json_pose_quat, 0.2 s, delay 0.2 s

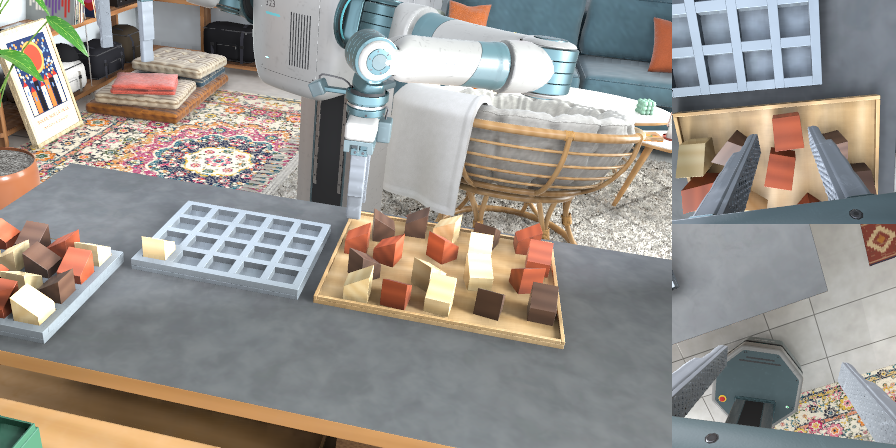R 513 -92 257, 0 0 -100, 0 -100 0, 128. L 470 495 103, 1 -1 -100, -86 -50 0, 56. Base. Camera 1329 1114 620, -70 -54 -47, -64 77 7
{"right": {"position": [0.513, -0.092, 0.257], "rotation": [0.001, 1.000, 0.000, -0.001], "gripper": 0.128}, "left": {"position": [0.470, 0.495, 0.103], "rotation": [0.001, 0.867, -0.498, 0.004], "gripper": 0.056}, "base": [0.000, 0.000, 0.000]}

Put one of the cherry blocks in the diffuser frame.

{"right": {"position": [0.514, -0.093, 0.257]}, "left": {"position": [0.461, 0.502, 0.088], "rotation": [-0.002, 0.870, -0.494, 0.001]}}
